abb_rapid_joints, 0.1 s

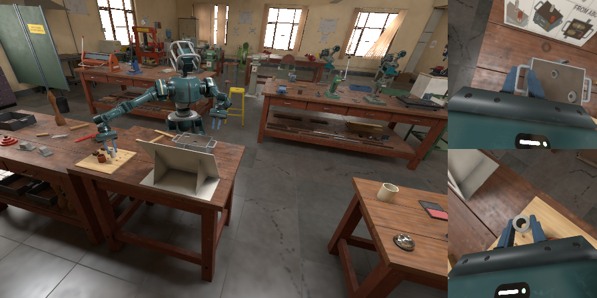R joints 50 64 -27 51 -93 66 -41, 570 -612 97, 64 15 -75, 22 -97 0, 31. L joints 79 5 -43 54 -127 82 -3, 681 21 213, 44 -36 -82, -62 -79 1, 24. Torso joints 377. Base. Camera 1792 -458 788, -77 38 -52, 41 91 6
T_ROB_R: MoveAbsJ [49.8,63.8,-27.5,50.7,-92.8,65.6,-41.3], vmax, fine, tool0;
T_ROB_R: g_MoveTo 30.9;
T_ROB_L: MoveAbsJ [78.9,4.5,-43.2,54.3,-127.1,82.5,-2.7], vmax, fine, tool0;
T_ROB_L: g_MoveTo 23.7;
Set_torso [377.3];
Set_base [0.0,0.0,0.0];

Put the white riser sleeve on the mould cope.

T_ROB_R: MoveAbsJ [44.7,66.6,-28.2,65.1,-93.8,62.6,-28.8], vmax, fine, tool0;
T_ROB_R: g_MoveTo 25.7;
Set_base [0.1,0.0,0.0];
